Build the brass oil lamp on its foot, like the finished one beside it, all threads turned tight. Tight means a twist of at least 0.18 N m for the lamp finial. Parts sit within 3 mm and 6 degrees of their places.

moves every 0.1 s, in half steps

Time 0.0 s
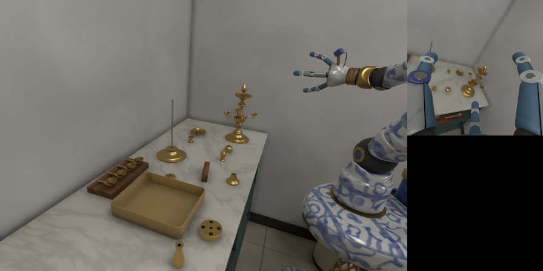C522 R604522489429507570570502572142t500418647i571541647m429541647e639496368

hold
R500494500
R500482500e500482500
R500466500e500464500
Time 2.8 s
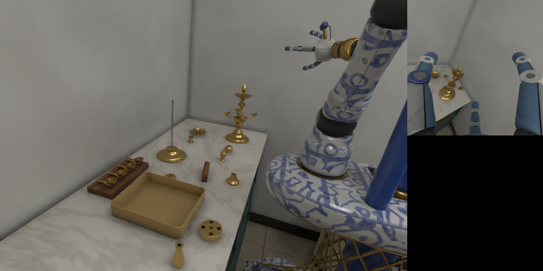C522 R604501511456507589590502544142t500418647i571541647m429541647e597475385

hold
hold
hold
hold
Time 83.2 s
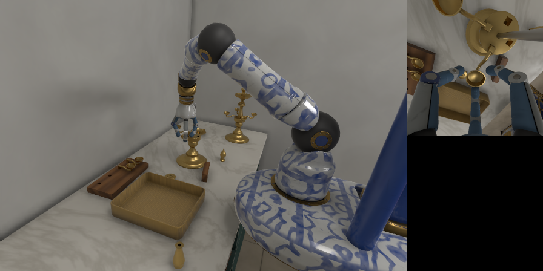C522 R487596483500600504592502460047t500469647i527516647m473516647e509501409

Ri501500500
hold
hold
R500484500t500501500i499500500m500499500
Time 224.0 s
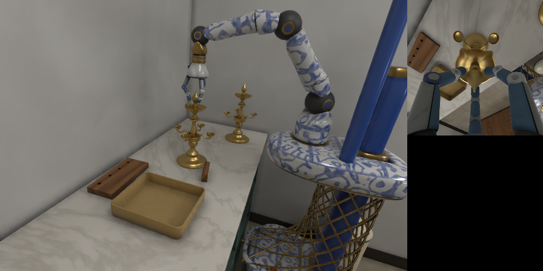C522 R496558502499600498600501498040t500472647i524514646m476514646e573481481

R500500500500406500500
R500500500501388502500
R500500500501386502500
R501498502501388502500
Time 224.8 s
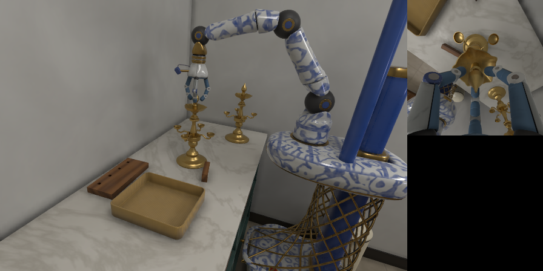C522 R496558502499600499497501600040t500472647i525514646m476514646e575480489

R500498500501386502500
R500498500500386500500
R501500502500386500500
R500500500501386502500
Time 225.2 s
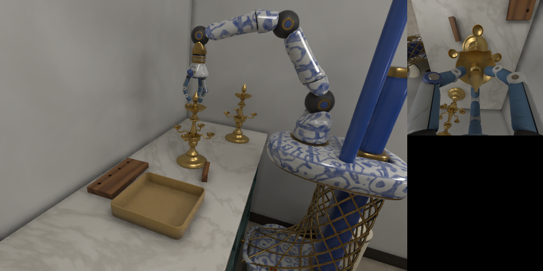C522 R496558502499600498424500565040t500472647i525514646m476514646e575480493

R500500500501388502500
R500498500501388502500
R500500500501386502500
R501500502501386502500
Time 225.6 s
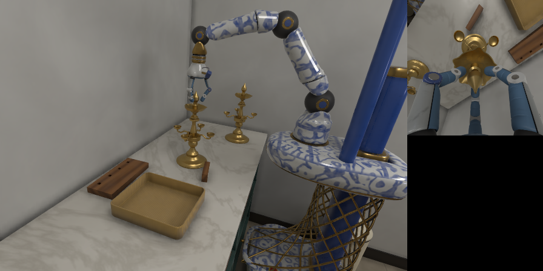C522 R495558502498600498401498488040t500472647i525514646m476514646e576480497

R501500502501386502500
R500500500501388502500
R500500500503386501500
R500500500503386501500
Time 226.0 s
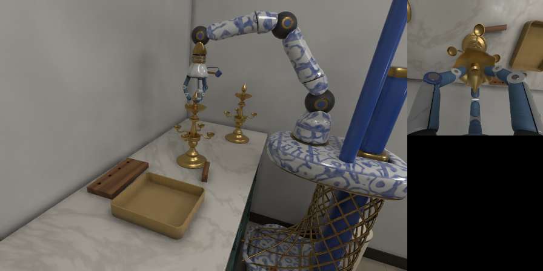C522 R496558502499600499441498419040t500472647i525514646m476514646e576480501

R500500500501386502500
R500498500501386502500
R500498500501386502500
R500500500501388502500
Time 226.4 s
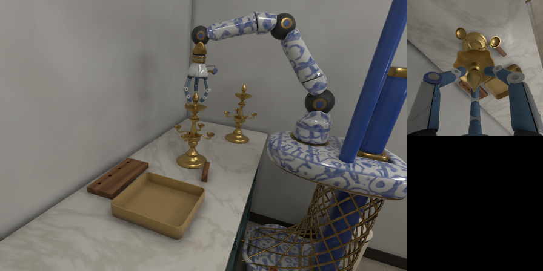C522 R495558502499600498519499402040t500472647i525514646m476514646e576481505

R501500502501386502500t500504500i497498500m503498500
R501500502501386502500t500506500i496498500m504497500
R500500500501400502500
R500500500501442502500t500506500i496498500m504498500
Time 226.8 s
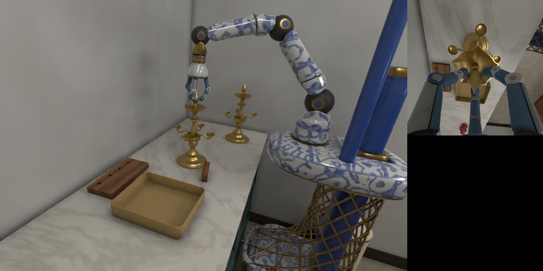C522 R495558502499600498581500441031t500477647i521512646m479512646e576482509

Rt500500499i496498500m504498500
R502498499500498500500t500499499i496498500m504498500
Ri496498500m500500499
R500500500500514500500t500510497i491495496m509495496
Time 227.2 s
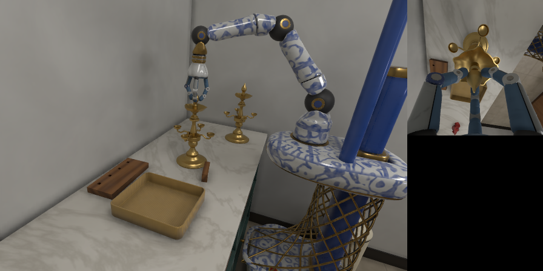C522 R496558502499600498582500443028t500477646i518510647m481511647e576482510

R500500500499552498500t500520492i480489488m521488488
R500500500499590498500t500520491i478488486m524486486
R500500500499606498500t500519491i477488486m523486486
R502500499499608498500t500521489i474486483m526484483
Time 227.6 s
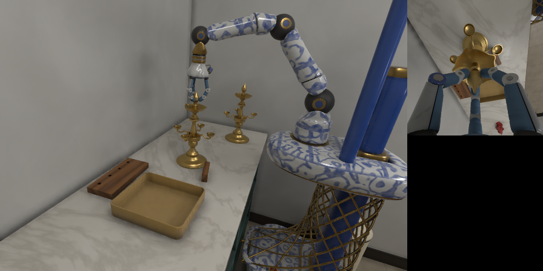C522 R495558502499600498533499406024t500480646i517510646m483511646e576481507

R502500499499610498500t500524487i472484480m528482480
R502500499499610498500t500525486i470483478m530481478
R502500499499608498500
R500500500499608498500
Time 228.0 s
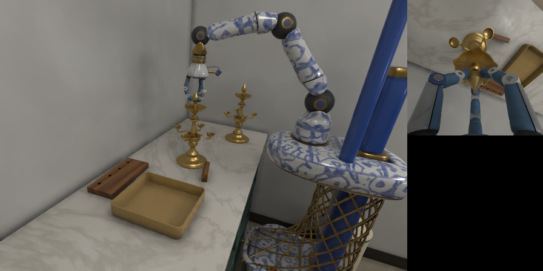C522 R496558502498600499456498410024t500480646i517510646m483511646e576480502

R500500500499608498500i470484478
R502500499497610499500
R502500499497610499500
R500500500498608497500
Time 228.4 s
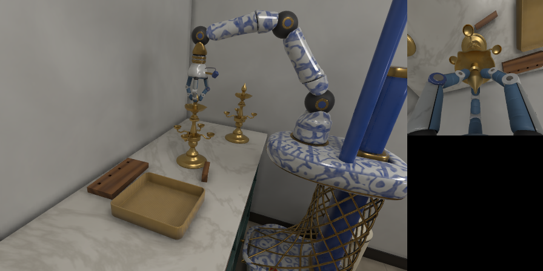C522 R495558502498600499405498468024t500481645i517510646m483511646e576480498

R500500500498608497500
R502500499499610498500
R502500499500608500500
R502500499497608499500
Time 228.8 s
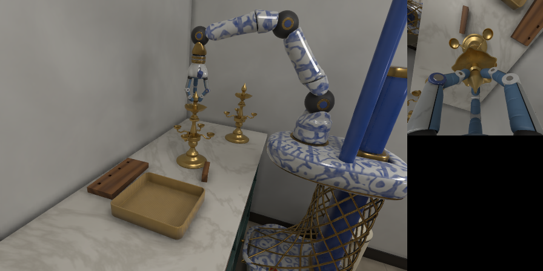C522 R495558502499600499411499545024t500481645i517510646m483511646e575480495

R502500499497608499500m529479478
R502500499499608498500
R502500499499608498500
R502500499497610499500
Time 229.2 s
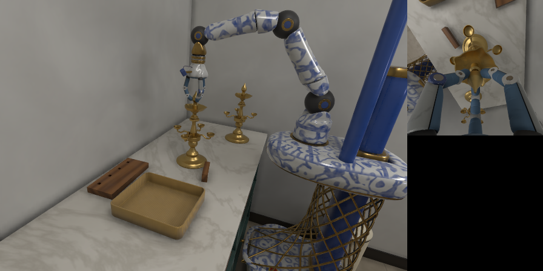C522 R495558502499600499469501595024t500481645i517510646m483511646e575480491

R503500498497608499500
R503500498499608498500
R503500498499610498500t500523487i469484477
R503500498499608498500
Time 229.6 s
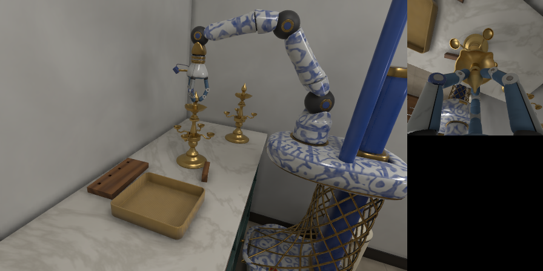C522 R495559502499600499546502589024t500480646i517510646m483511646e574481488

R503500498499608498500
R503500496500608500500
R503500496500608500500
R503500496499604498500
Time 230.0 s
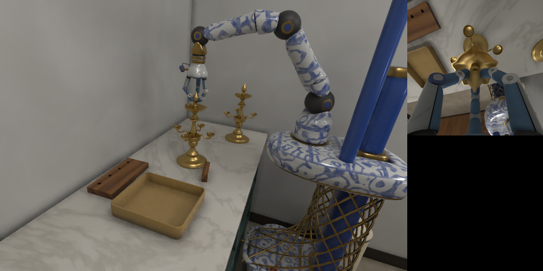C522 R495559503499600499595502530024t500480646i517509646m483510646e574481484

R503500496497584499500
R503500496500564500500
R503500496499556498500
R503500496499546498500e491512466
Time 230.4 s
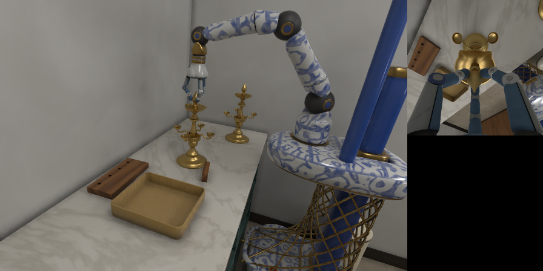C522 R495559503499600498598501482024t500480646i517509646m483510646e573482481

R503500496500526500500
R502500495t500525487i469486478
hold
hold
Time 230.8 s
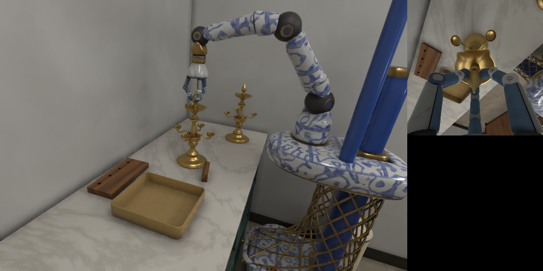C522 R495559503498600499597501475024t500479646i517509646m483510646e572483477

R502500499500500500500
hold
hold
hold
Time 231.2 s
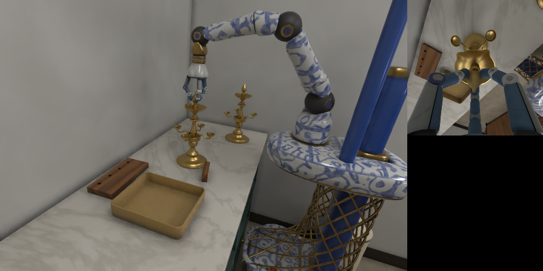C522 R495559503498600499597501474024t500479646i517509645m483510646e572483477

Rt500518492i477490486m521485487
Rt500505498i493497497m507495497
Rt500499500i501500500m500501500
R499500498t500499500i501501500m499501500
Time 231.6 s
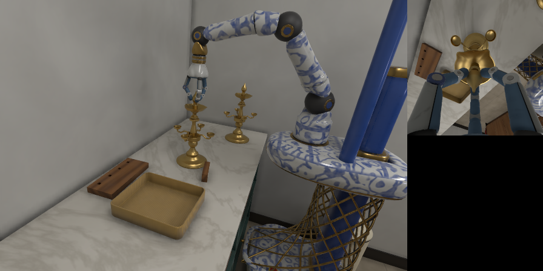C522 R496558503498600499597501474028t500477646i519510646m481510646e572483477

Rt500499500i501501500m499501500
Rt500498500i501501500m498501500
Rt500496500i504503500m496502500
Rt500496500i505504500m496502500
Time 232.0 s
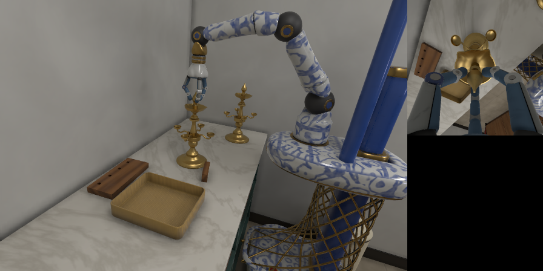C522 R495559502498600499597501475034t500474646i522512646m479512646e572483477

Ri504503500m497502500
Ri502501500
hold
R499500498
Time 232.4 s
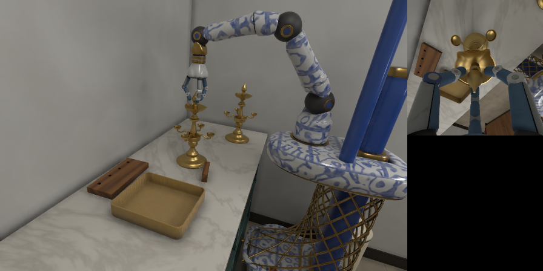C522 R495559502498600499597501475039t500472646i524514646m476513646e572483477

R501500497500488500500
R501500497500448500500
R500500500500408500500
R498500501501390502500
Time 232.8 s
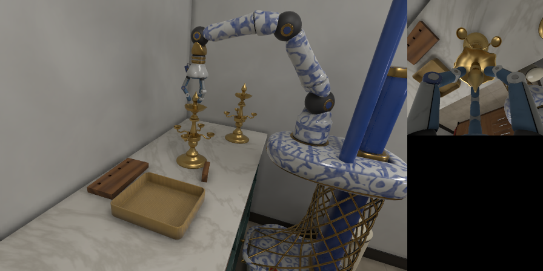C522 R495559502499600498598501519039t500472646i524514646m476514646e572483479

R500498500501386502500
R501498502501386502500
R501498502501386502500
R500500500501386502500
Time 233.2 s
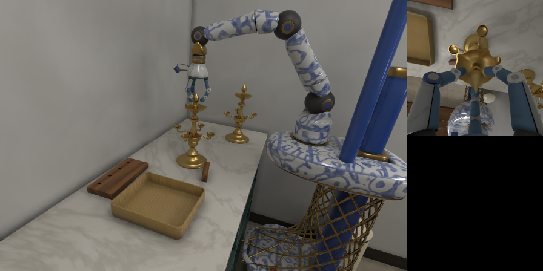C522 R495559502499600499552502585039t500472646i524514646m476514646e573481483

R500500500501386502500
R500500500501386502500
R501500502501386502500
R501500502500386500500
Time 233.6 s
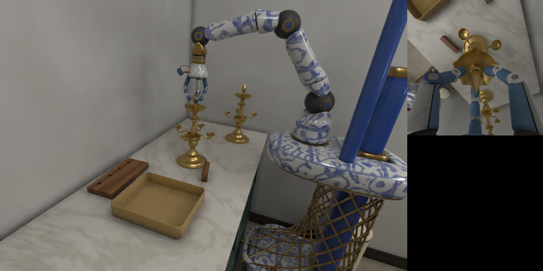C522 R495559502498600499473501596039t500472646i524514646m476514646e574480488

R500498500500386500500
R500500500501386502500
R500500500501386502500
R500500500501386502500
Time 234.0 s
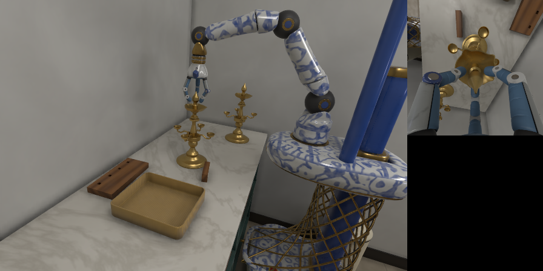C522 R495559502499600498411499545039t500472646i524514646m476514646e575480492

R500500500501386502500
R501498502501386502500
R500498500501386502500
R500500500501386502500
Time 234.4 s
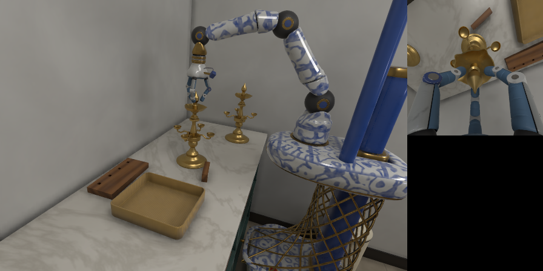C522 R495559502498600498407498464039t500472646i524514646m476514646e575480496

R500500500503386501500
R501500502503386501500
R500500500501386502500
R500500500501386502500
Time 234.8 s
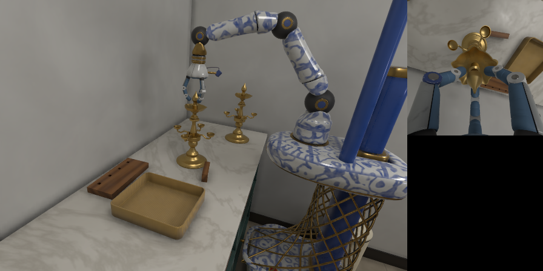C522 R495559502498600498463498407039t500472646i524514646m476514646e576480499

R500498500501386502500
R500500500501386502500
R501500502501388502500t500503500i498499500m502499500
R501500502503388501500t500505500i496498500m504498500
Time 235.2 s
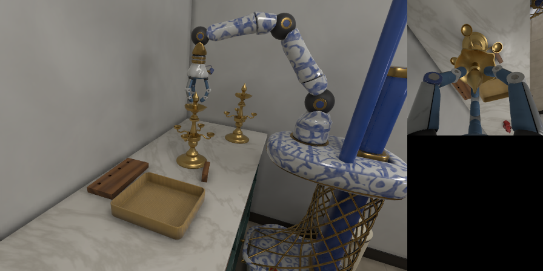C522 R495559502499600498543499410037t500474646i524513646m477513646e576481504

R500498500501396502500t500505500
R500498500501436502500t500505500i496498500m504498500e500502504
R500500500t500502500i496498500m504498500
Rt500499500i496498500m504498500
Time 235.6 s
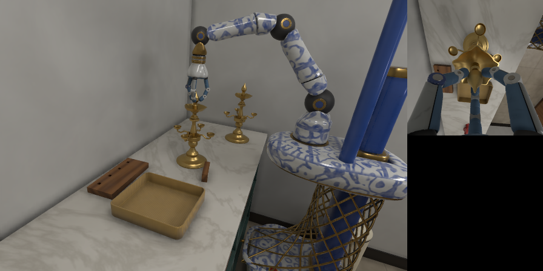C522 R495559502498600499574500433029t500477647i520511647m481511647e576481505

Rt500501500i499500500m501500500
R500500500499510498500t500513495i487493494m512493494
R500500500499550498500t500523489i476486485m524486485
R500500500499590498500t500527485i469483478m530482478
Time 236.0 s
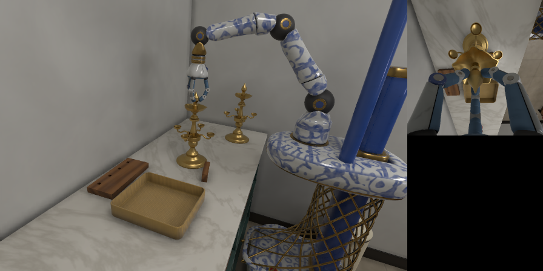C522 R495559502499600498557499418024t500480646i518510646m483510646e576482505

R502500499499610498500
R502500499499614498500t500525486
R502500499499614498500
R501500497499614498500
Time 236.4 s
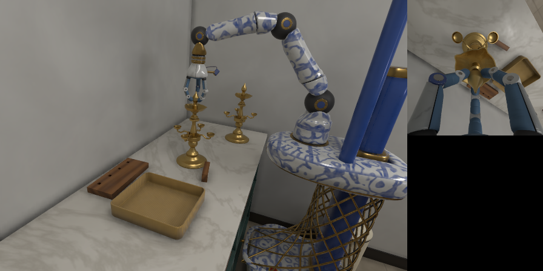C522 R495559502499600499478498402024t500480646i518510646m483510646e576481501

R501500497499612498500
R501500497499612498500
R501500497497612499500
R501500497497612499500
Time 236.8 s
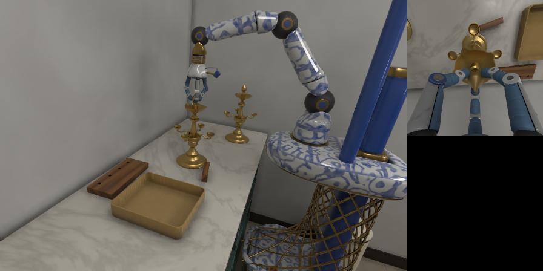C522 R495559503499600499414498450024t500480646i518510646m483510646e575480497

R501500497499614498500
R501500497499614498500
R501500497499612498500
R501500497497612499500
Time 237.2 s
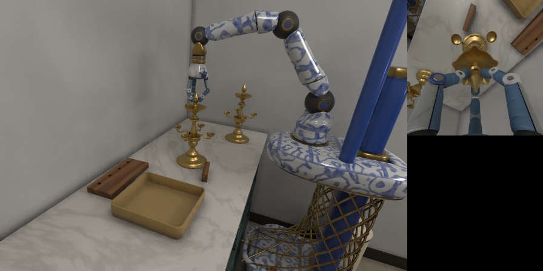C522 R495559502499600499404499529024t500480646i518510646m483510646e575480493

R500500496497614499500
R500500496499614498500
R499500498499614498500
R499500498498614501500
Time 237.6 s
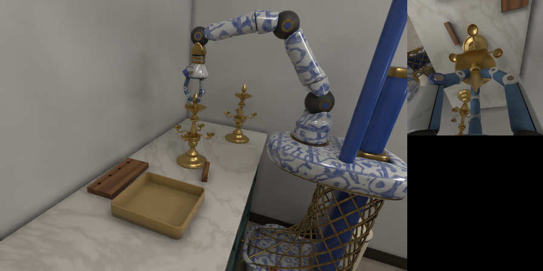C522 R495559502499600499456501590024t500481646i518510646m483510646e574481489

R501500497498614501500
R499500498499612498500
R499500498499614498500
R499500498499612498500
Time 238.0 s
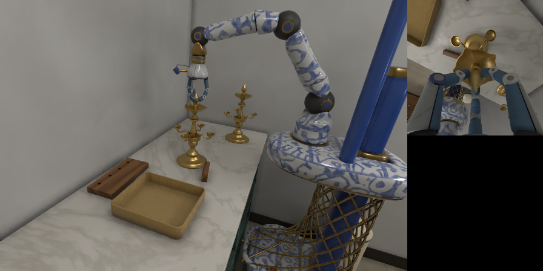C522 R495559502499600499536502593024t500481646i518510646m484511645e574481486

R499500498497612499500
R499500498500614500500
R501500497500614500500i469484478m527480479
R499500498499614498500i467486478m525479480
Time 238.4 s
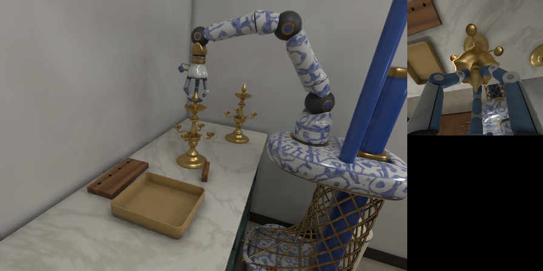C522 R495559502498600499593502538024t500481646i522506646m488513645e573482481

R500500500499614498500i465488478m522477481
R501500502499604498500e493508474
R501500502499566498500i463492478m519475482
R501500502500486500500
